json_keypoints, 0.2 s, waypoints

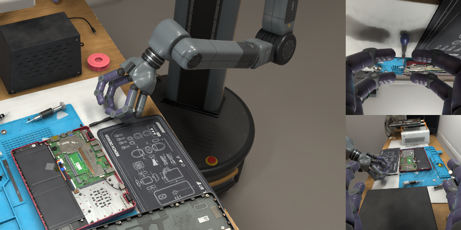R 501 -374 260, 61 73 -29, 75 -66 -9, 151, tips 22 -87 176, 22 87 176, -22 87 176, -22 -87 176. L 591 -96 41, 55 -45 -71, 63 77 0, 24, tips 22 21 156, 22 -22 156, -22 -22 156, -22 22 156. Camera 1526 309 1039, -70 -17 -70, -31 95 9
{"right": {"points": [427.0, -462.3, 295.3, 436.9, -317.7, 268.3, 564.5, -430.9, 252.5], "thumb": [22.1, -87.4, 176.0], "index": [22.1, 87.2, 176.1], "middle": [-22.1, 87.2, 176.1], "ring": [-22.1, -87.2, 176.1]}, "left": {"points": [525.5, -42.1, 125.9, 604.9, -78.6, 40.8, 577.2, -112.5, 40.7], "thumb": [22.1, 21.3, 156.0], "index": [22.1, -21.7, 155.7], "middle": [-22.1, -21.7, 155.7], "ring": [-22.1, 21.7, 155.7]}}

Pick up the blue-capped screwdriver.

{"right": {"points": [426.7, -462.2, 295.6, 436.7, -317.6, 268.5, 564.3, -430.8, 252.8]}, "left": {"points": [524.9, -41.5, 123.7, 604.5, -77.8, 38.7, 576.3, -112.2, 38.6], "thumb": [22.1, 21.6, 155.7], "index": [22.1, -21.7, 156.2], "middle": [-22.1, -21.7, 156.2], "ring": [-22.1, 21.7, 156.2]}}
